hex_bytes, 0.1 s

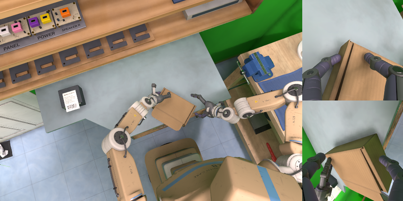R 257 1114 256, -52 76 39, 27 58 -77, 103, tips 0 -60 146, 0 59 146. L 84 1141 333, 47 74 48, 88 -44 -18, 43, tips 0 30 146, 0 -30 147. Base. Camera 2087, 1 97 25, 100 -1 0

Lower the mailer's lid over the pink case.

7FA7EB82C8008008002FB8008008008008008008007FC7FE800800800C6B800800800800800800800800800
